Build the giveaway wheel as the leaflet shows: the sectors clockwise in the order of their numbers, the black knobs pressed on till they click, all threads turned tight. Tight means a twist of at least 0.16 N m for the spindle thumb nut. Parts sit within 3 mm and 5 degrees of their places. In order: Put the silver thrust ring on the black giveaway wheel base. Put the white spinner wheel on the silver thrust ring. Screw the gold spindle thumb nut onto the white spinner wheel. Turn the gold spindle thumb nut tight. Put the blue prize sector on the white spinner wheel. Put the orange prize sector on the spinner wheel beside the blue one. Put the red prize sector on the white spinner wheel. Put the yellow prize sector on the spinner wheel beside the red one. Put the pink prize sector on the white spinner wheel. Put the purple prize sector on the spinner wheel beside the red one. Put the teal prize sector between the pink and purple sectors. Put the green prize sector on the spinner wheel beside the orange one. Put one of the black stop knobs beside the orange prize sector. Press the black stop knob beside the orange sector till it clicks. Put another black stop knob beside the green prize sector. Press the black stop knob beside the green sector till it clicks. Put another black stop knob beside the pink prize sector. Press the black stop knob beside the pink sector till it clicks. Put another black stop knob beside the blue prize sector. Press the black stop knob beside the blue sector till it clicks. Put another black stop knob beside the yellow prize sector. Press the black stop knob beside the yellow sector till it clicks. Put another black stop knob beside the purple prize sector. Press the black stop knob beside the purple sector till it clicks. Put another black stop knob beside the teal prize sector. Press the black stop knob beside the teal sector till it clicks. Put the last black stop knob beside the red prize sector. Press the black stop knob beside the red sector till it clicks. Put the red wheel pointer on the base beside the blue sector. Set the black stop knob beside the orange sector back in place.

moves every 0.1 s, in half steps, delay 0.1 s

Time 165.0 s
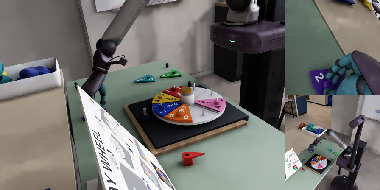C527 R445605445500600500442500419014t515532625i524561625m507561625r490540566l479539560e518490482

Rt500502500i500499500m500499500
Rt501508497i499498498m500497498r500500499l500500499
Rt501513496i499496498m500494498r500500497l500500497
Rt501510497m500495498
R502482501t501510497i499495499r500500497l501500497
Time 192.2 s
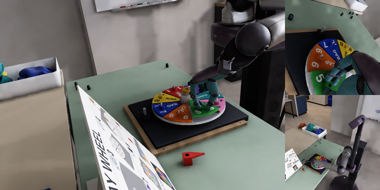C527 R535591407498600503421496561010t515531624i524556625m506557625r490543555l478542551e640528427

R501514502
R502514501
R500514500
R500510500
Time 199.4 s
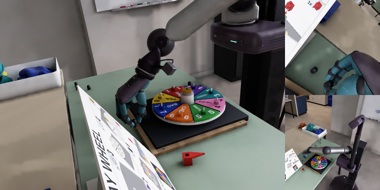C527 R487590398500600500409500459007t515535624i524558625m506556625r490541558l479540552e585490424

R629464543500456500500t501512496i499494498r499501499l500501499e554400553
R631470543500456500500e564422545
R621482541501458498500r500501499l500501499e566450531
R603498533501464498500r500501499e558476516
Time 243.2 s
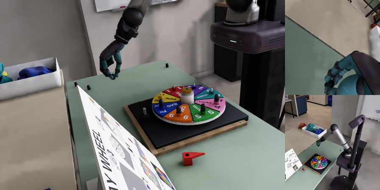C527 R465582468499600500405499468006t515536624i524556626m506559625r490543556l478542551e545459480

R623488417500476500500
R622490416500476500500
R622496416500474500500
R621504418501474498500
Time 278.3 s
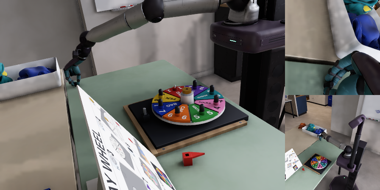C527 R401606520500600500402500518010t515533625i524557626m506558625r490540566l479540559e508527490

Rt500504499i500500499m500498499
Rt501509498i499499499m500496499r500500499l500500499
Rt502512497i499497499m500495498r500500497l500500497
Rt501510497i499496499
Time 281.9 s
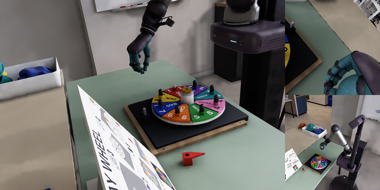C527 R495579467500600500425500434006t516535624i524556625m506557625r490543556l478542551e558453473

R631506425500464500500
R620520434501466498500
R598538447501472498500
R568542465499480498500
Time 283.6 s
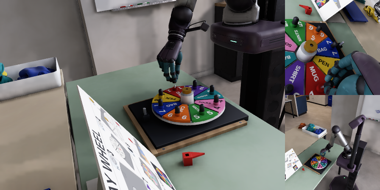C527 R519586453500600500442500419006t516535624i524556625m506557625r490543556l478542551e564453468

R501514502
R501518502499500502500
R501522502
R501522502
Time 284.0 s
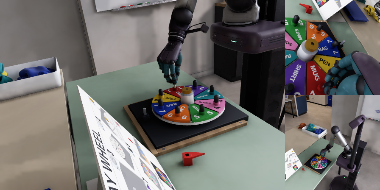C527 R519588453500600500442500419006t515535624i524556625m506557625r490543556l478542551e562455465

R501516502
hold
hold
hold
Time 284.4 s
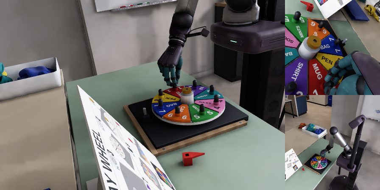C527 R519591453500600500442500419006t515535624i524556625m506557625r490543556l478542551e560457463

R499498502
R498498501
R496498501
R494498500
hold
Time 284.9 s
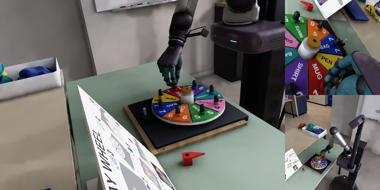C527 R519590453500600500442500419006t515535624i524556625m506557625r490543556l478542551e560457463

Rt501509498i499496499m500494498
Rt500503499i500499499m500498499
Rt500499500i500501500m500501500
R501498502t500497500i500503500m500503500
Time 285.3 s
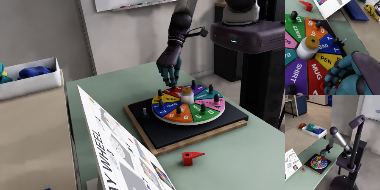C527 R518590453500600500442500419008t515534625i524557625m506558625r490543556l478542551e560457463

Rt500495500i500505500m500505500
Rt500491500i500510500m500510500r500500503l500500503
Rt500494500i500508500m500507500r500499504l500499503
Rt500497500r500498507l501498506
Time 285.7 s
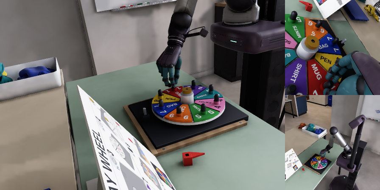C527 R518590453500600500442500419023t515527625i524565625m506566625r490542557l478541553e560457463

Rr500499504
Rr500500503l500500503
Rr500500502l500500502
hold
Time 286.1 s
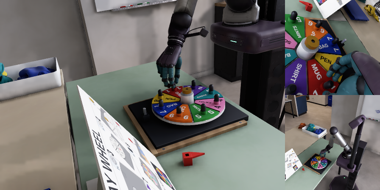C527 R518590453500600500442500419026t515526625i524568625m506567625r490541564l478540558e560457463

R501494502r500500502
R501478502r500500502l500500501
R500462500
R485462485500500500500r500499501
R475476472
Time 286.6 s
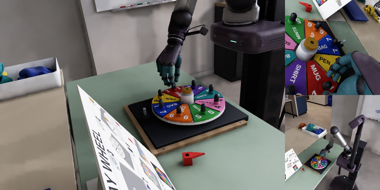C527 R518587453500600500442499419026t515526625i524568625m506567625r490541566l478540559e563454467

R473492471
R484502483
R495510496
R501514502
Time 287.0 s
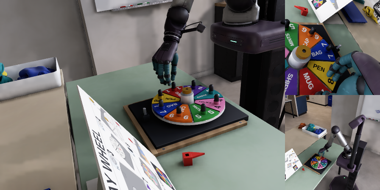C527 R514585449500600500442500419026t515526625i524568625m506567625r490540566l478540559e563454466

R503518505
R503520505
R503518505
hold
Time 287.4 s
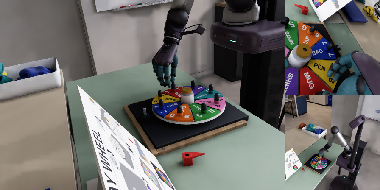C527 R514587449500600500442500419026t515527624i524568625m506567625r490540566l478540559e562455465

hold
hold
R501518502
R501520502t501497501
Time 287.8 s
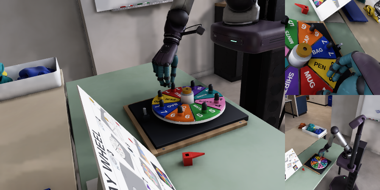C527 R514587449500600500442500419024t514528624i524568625m506567625r490540566l478540559e562455465

R503520503
R503520503
Rt501495502
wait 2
R502504501t501494503
R502488499t501493503
R503462497t501493502
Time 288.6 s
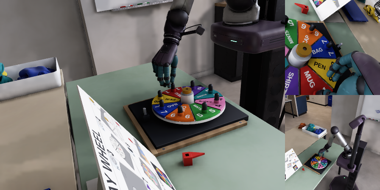C527 R514587449500600501442501419024t515528625i524568625m506567625r490540566l478540559e562455466

R503440490499498502500t501494501
R502438457498490501500t500499500
R503456418500480500500t499499499i500504501m500505500
R502482384500472500500i500505501
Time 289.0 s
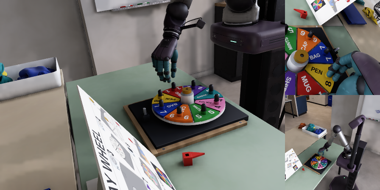C527 R515579445500600500444500417030t516522626i524568625m506567625r490540566l478540559e568450471

R502498370500468500500i500504500
R503506366500468500500t500499499
R503510366498468499500
R503514366498468501500e485538437
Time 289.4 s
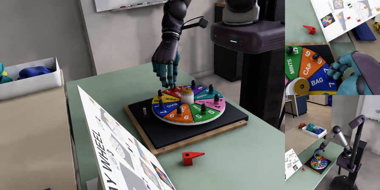C527 R515579424500600501459501409036t515521625i524572625m506572625r490540566l478540559e567453464

R505516366498468501500
R505518366499468502500
R505520366500468500500
R503524366498468499500
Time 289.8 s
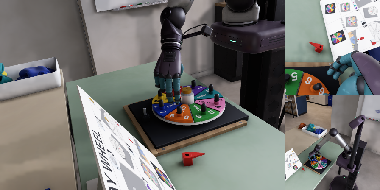C527 R515582402500600501476501403036t515521624i524572625m506572625r490540566l478540559e565461454

R504528368498468499500e487570428
R503536372498470501500
R505546379498472501500
R503556401498476501500
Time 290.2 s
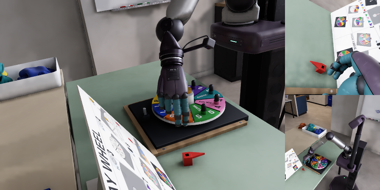C527 R516587381500600501494501400036t515521624i524572625m506572625r490540566l478540559e562473442

R504560428498482499500
R501546461
hold
hold
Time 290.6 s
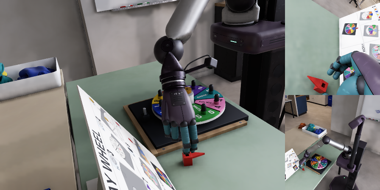C527 R516596369500600500504500400036t515521624i524572625m506572625r490540566l478540559e559482436

hold
hold
R502518501
R502538501t500505500i500495500m500495500e492528485
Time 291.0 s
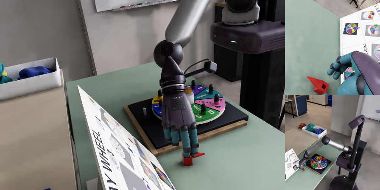C527 R516597368500600500504500400036t515521624i524572625m506572625r490540566l478540559e559483436

R502550501
R500546500t500505500i500495500m500495500
R502530501t500504500i500495500m500495500
Rt500504500i500495500m500495500
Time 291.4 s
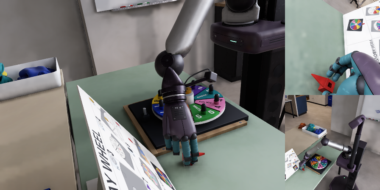C527 R516604368500600500504500400024t515527624i524566625m506566625r490540566l478540559e557488434

Rt500504500i500495500m500495500
Rt500504500i500495500m500495500
Rt500501500i499499500m500499500
Rt500507498i499498499m500497498r500500499l501500499
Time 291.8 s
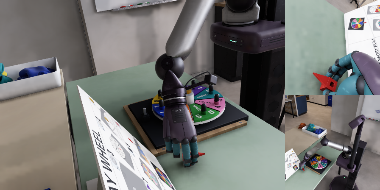C527 R516605368500600500504500400019t515528625i524562626m506562626r490540566l478540559e557488434

Rt501512496i499496498m500495497r500500497l501500497
Rt501513496i499495498
Rt501513496i499493498m499493497r500500497l500500497
Rt501512497r500500497l500500498
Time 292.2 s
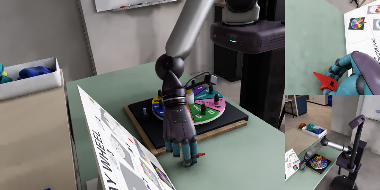C527 R516605368500600500504500400017t515530624i524563625m506562625r490540563l479540556e557488434

R501484502r500500497l500500498
R501456502m500494498r500500497l500501498
R493432517499498502500
R478418540499494502500r500501497l500501498
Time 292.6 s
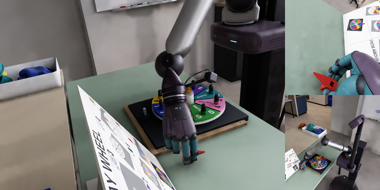C527 R516600368500600500504500400018t515530624i524562625m506562625r491540559l479540554e558485435

R462422568500488500500
R447434591500484500500e481458545
R439448605500480500500r499501499l500501498e470470546
R437458613502480501500e465478544
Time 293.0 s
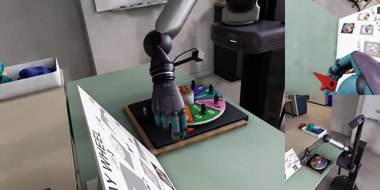C527 R508589380499600499512499401017t515530624i524562625m506562625r490541557l478541552e556477443

R436464615502478499500e460484545
R434468614501480498500t500513497r500501499e456490546
R434474616501480498500e454496543
R434478616500480500500e453502543
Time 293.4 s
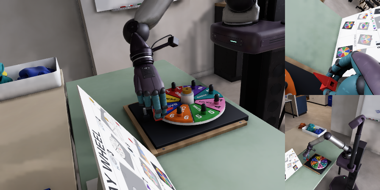C527 R498584398500600500523500403017t515530624i524562625m506562625r490542556l478542551e549474450

R438488607500480500500
R449504592500482500500
R465514565
R481512538
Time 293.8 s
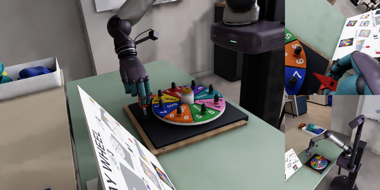C527 R489584414500600500533500405017t515530624i524562625m506562625r490542556l478542551e542476456

hold
hold
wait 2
R503500503
R510500503
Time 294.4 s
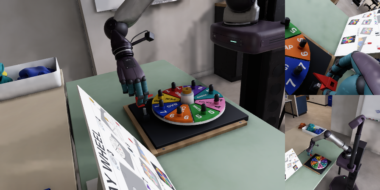C527 R487584416500600500533500406017t515530624i524562625m506562625r490542556l478542551e540476457

R513500504
R515500504500502500500
R513502506
R509506505
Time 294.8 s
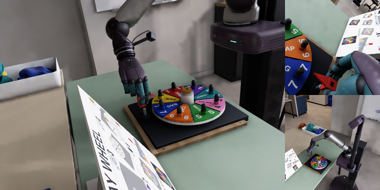C527 R489585416500600500533500406017t515530624i524562625m506562625r490542556l478542551e541475457

R505510504
R501512502
R501514502
R501514502t502513496i499495498r500501500
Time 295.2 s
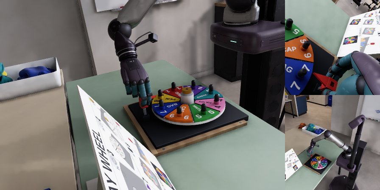C527 R490587416500600500532500405017t515530624i524562625m506562625r490542556l478542551e541476457

R501514502
R501514502
R501514502
R501514502
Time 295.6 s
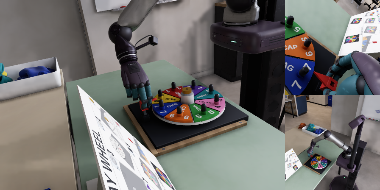C527 R490589416500600500532500405017t515530624i524563625m506562625r490543556l478542551e540477456

R501514502
R501512502
R501512502e496512491
R501512502
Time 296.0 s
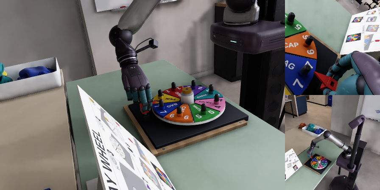C527 R490591416500600500532500405017t515530624i524563625m506562625r490543556l478542551e539479456

R501514502
R501512502
hold
hold
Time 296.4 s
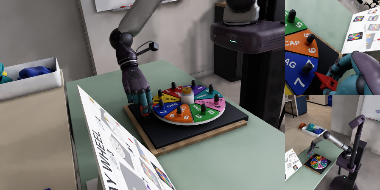C527 R490594416500600500532500405017t515530624i523563625m506562625r490543556l478542551e538480455

hold
R501500502500496500500
R501500502500492500500
Rt500512497
hold
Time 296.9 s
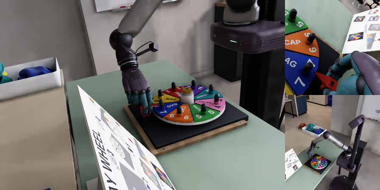C527 R490594416500600500535500406017t515530624i523563625m506562625r490543556l478542551e538481455

hold
Rt500509497i500495499m500495498
Rt500503500i500498500m500498500
R499498502t500499500i500501500m500501500
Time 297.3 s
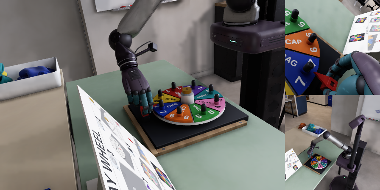C527 R490594416500600500536500407018t515530624i524563625m506562625r490543556l478542551e538481455

Rt500497500i500504500m500503500
Rt500496500i500506500m500505500
Rt500492500i500508500m500510500r500499502l500498504
Rt500494500m500508500r500498506l500499503
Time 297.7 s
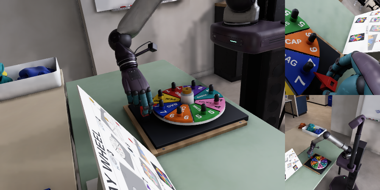C527 R490594416500600500536500407026t515526624i524568625m506566626r490543556l478542551e538481455

Rt500497500m500504500r500499504l501498506
Rl500499503
Rr500500502l500500503
Rl500500502
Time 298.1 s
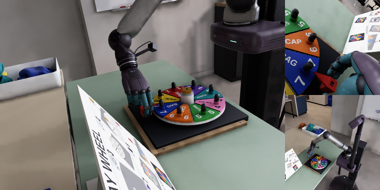C527 R490594416500600500536500407036t515521624i524572625m506572626r490541561l478540557e538481455

Rr500500502
R502492501r500500502
R504468501r500500502l501500501
R511440499500502500500t500505500i500496500m500495500r500499503l501500501
R543430489500512500500
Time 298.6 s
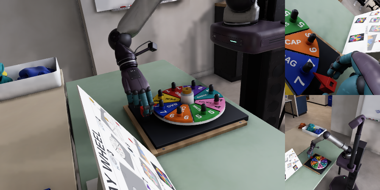C527 R490592416500600500536500407036t515521624i524572625m506572626r490541564l479539559e539478456

R581438477500524500500i500496500e576424503
R614454466500534500500t500504499i500499500m500498499r500500499e593420501
R625468463500538500500t500499500i500501500m500499500r499500500e597426503
R616488466500534500500t500499500i500499500e578444503
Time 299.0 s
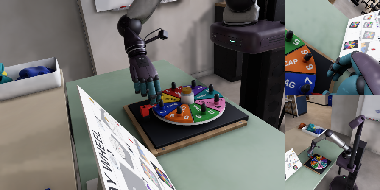C527 R502582412500600500523500403025t515527624i524568625m506567625r490540566l479539559e553466456

R594506475500528500500t500499500i500499500m500501500e556466501
R560512486500518500500
Rr501500500
R511502499
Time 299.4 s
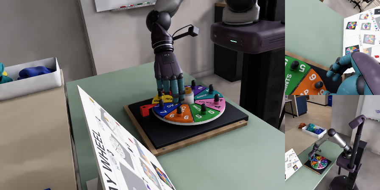C527 R516583408500600500508500400026t515526624i524567625m506568625r490540566l479539559e560461457

hold
hold
hold
hold
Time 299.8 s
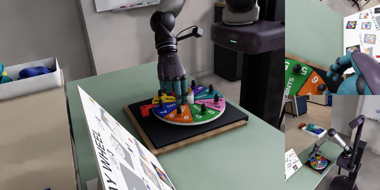C527 R517583407500600500508500400026t515526624i524567625m506568625r491540566l479539559e560461457

R501516502
R501534502t500504500i500496500m500495500
R501546502
R499542502i500496500m500495500
R499528502t500503500i500496500m500495500
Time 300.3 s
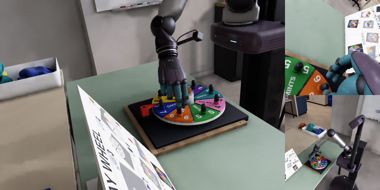C527 R517588407500600500508500400019t515530624i524564625m506563625r491540566l479539559e557464455

Rt500503500i500496500m500495500
Rt500503500i500496500m500495500
Rt500503500i500496500m500495500
R501498502t500504500i500496500m500495500
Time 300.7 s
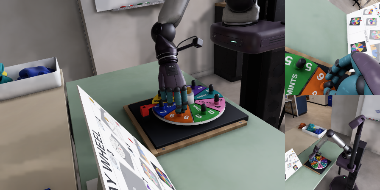C527 R517591407500600500508500400011t515532624i524559625m506558625r491540566l479539559e556466454

Rt500499500i500495500m500500499
Ri500495500m500501499
Rt500504499i499499500m500497499
Rt500509498i499498498m500494498r500500498l500500499
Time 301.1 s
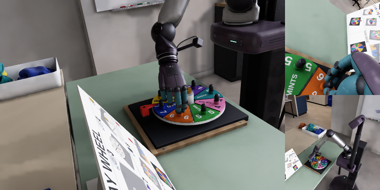C527 R517591407500600500508500400010t515532624i524555626m507558625r491540566l479539559e556466454

Rt501511497i499497498m499493498r500500497l500500497
Ri499496498
R497498503r500500497l501500497
R496496505r499500497
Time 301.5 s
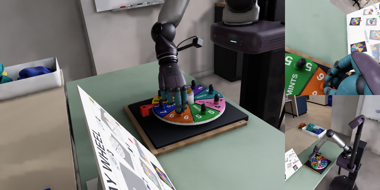C527 R517591407500600500508500400007t515534624i524556625m506556626r491540563l479539556e556466454

Rt500508498l501501498
Rr500500497l500500498
hold
Rr500501497l500500498
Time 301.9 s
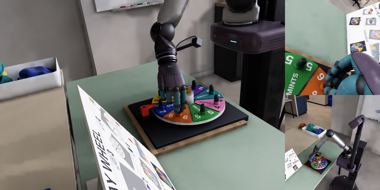C527 R516591408500600500508500400007t515534624i524556625m506556626r490540560l479540554e555466455

hold
Rt500507498i499497499m500496498
Rt500502500i500499500m500498500r500499501
Rt500499500i500501500m500501500l500500501
Rt500497500i500503500m500503500
Rt500495500i500505500m500505500
